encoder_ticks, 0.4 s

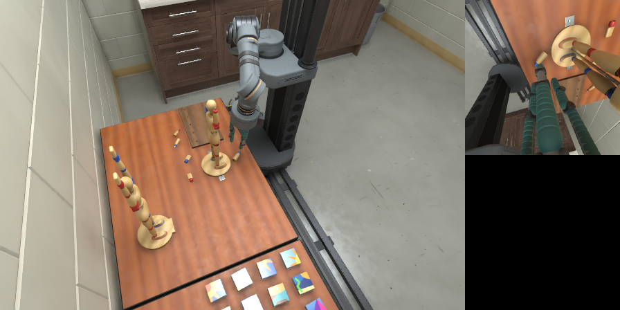R joints 0 -72 52 63 -31 86 -70, 382 406 102, 6 -15 -99, 87 49 -2, 41. Torso joints 692. Base. Camera 666 1048 920, -23 -56 -79, -93 37 0
2050,1229,2639,2761,1694,3029,1248,41,692,0,0,2048

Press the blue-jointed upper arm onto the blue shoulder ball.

2145,1177,2673,2803,1840,2887,1105,41,692,0,0,2048
